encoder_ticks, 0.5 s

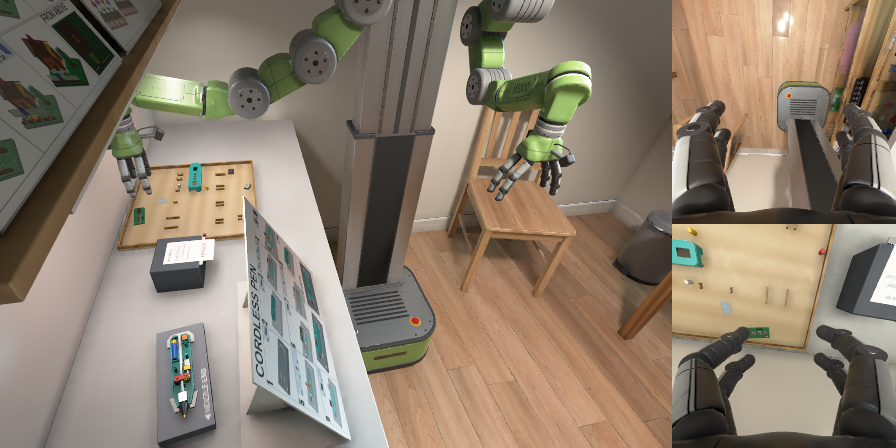R joints 92 39 10 52 134 129 33, 61 -756 171, 0 3 -100, 99 15 1, 74, tips 19 -45 147, 18 44 147, -18 45 147, -18 -45 147. L joints -5 -55 85 87 111 158 -154, 344 171 241, 0 0 -100, 0 -100 0, 126, tips 18 74 147, 18 -74 147, -18 -74 147, -18 74 147. Torso joints 825. Base. Camera 985 -474 734, -75 21 -63, 23 97 5
3094,2493,2167,2637,3571,3514,2425,74,19,-45,147,18,44,147,-18,45,147,-18,-45,147,1989,1418,3016,3035,3314,3846,300,126,18,74,147,18,-74,147,-18,-74,147,-18,74,147,825,0,0,2048

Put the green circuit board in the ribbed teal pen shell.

3085,2490,2168,2640,3567,3515,2433,74,19,-45,146,18,45,147,-18,45,147,-18,-45,147,1992,1439,3016,3010,3315,3846,298,126,18,74,147,18,-74,147,-18,-74,147,-18,74,147,825,-73,0,2046
